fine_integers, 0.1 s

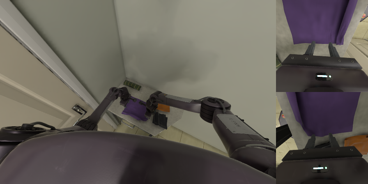R 408 -41 840, 1 2 -100, 95 -30 0, 46. L 475 170 840, 0 0 -100, -95 31 0, 46. Base. Head 9 57. Camera 129 9 1630, 53 8 -84, 15 -99 0
40765,-4135,83958,-25291,-18523,-275,4628,47457,17013,83972,-18427,25443,61,4629,0,0,0,1523,9982

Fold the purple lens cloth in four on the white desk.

40578,-4011,84083,-25333,-18539,-284,4628,47139,17169,84040,-18418,25430,7,4629,-11,6,-1,1530,9976
